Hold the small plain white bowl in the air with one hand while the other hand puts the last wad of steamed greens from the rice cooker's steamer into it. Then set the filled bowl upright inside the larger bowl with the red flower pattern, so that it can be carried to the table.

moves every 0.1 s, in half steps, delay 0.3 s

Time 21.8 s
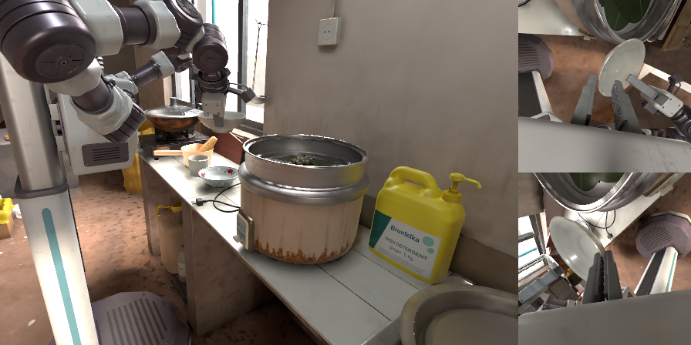C520 R479542441502579561499561421003e434495348 L472534467527579445535438429026e425494558

hold
L496498501
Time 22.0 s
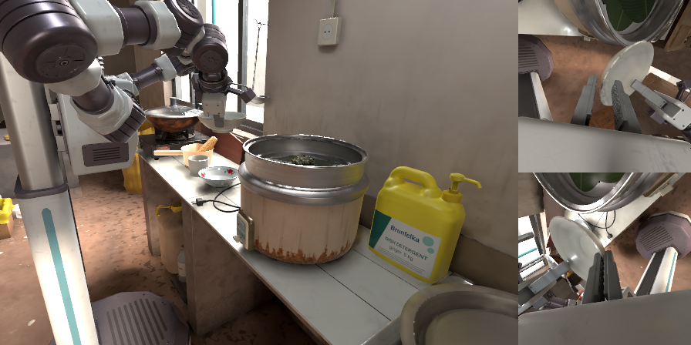C520 R480543441502579561499561421003e434495348 L474540464527579445535438429026e429498556

L496498501500500500474
hold
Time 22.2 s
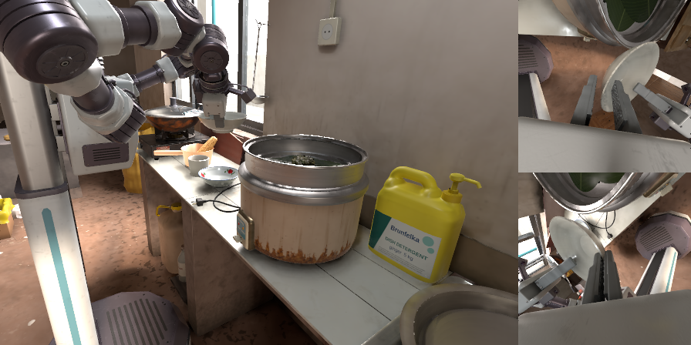C520 R480543441502579561498561421003e434495348 L474542462527579445535438429026e430500555

L498498500
hold
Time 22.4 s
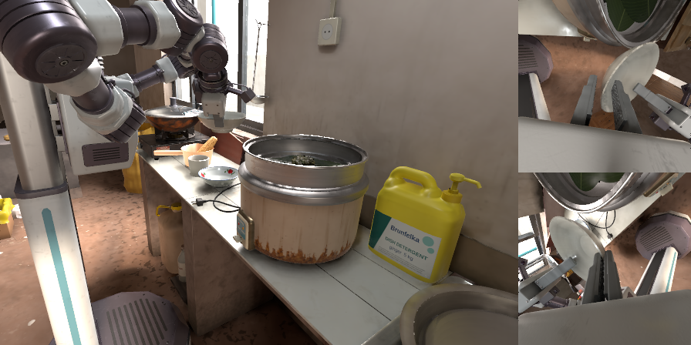C520 R479542441502579561499561421003e434495348 L474542462527579445535438429026e430500555

hold
hold
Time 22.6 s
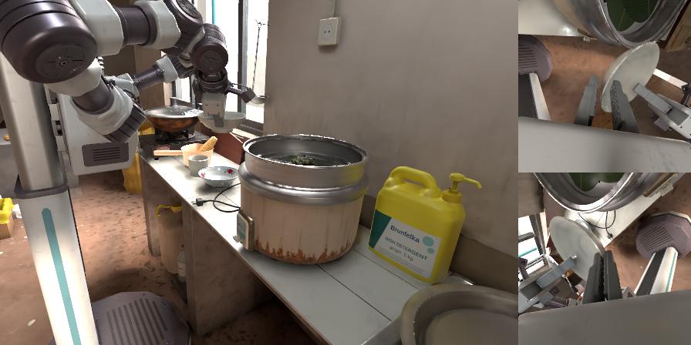C520 R480542441502579561499561421003e434495348 L474542462527579445535438429017e430500555

hold
hold
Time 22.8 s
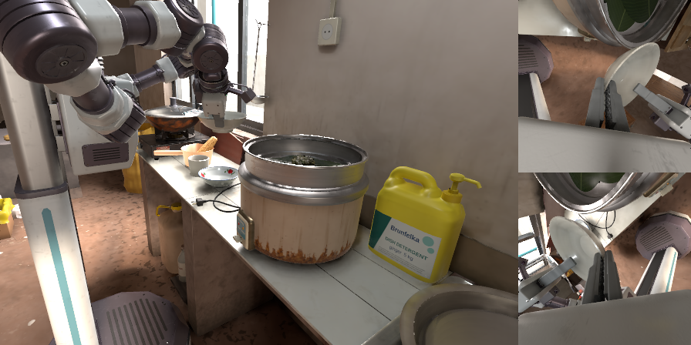C520 R480542441502579561498561421003e434495348 L474542462527579445535439429005e430500555

hold
hold
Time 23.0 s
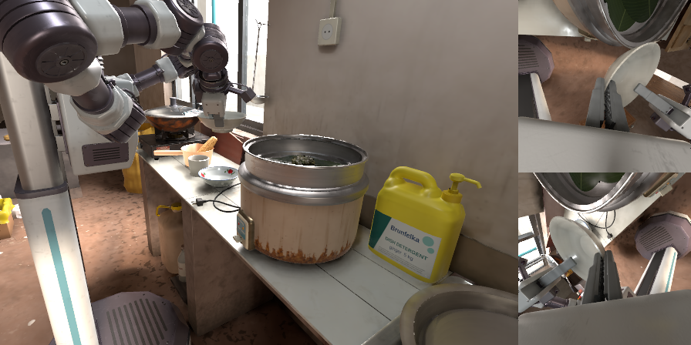C520 R480542441502579561499561421003e434495348 L474542462527579445535439429005e430500555

R496498501
hold
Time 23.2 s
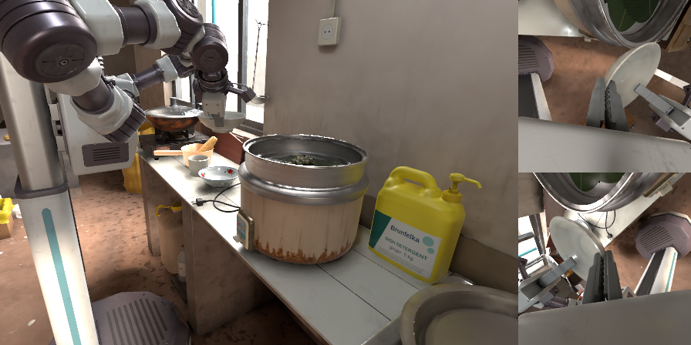C520 R480542441502579561499561421003e434495348 L474542462527580446535439429004e430500555

L498494502
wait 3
R496500501500498500516
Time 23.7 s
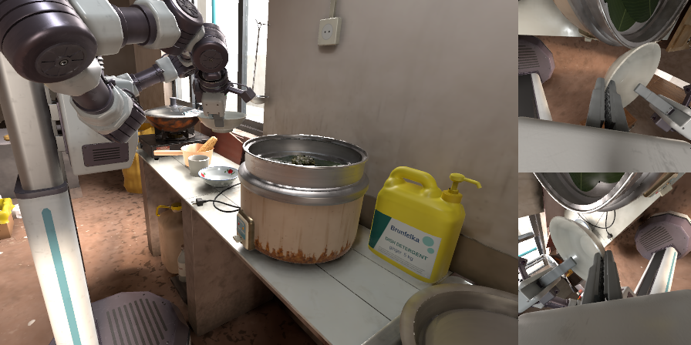C520 R480542441502579561499561421003e434495348 L474542462527580446535439428004e430500555

hold
hold
hold
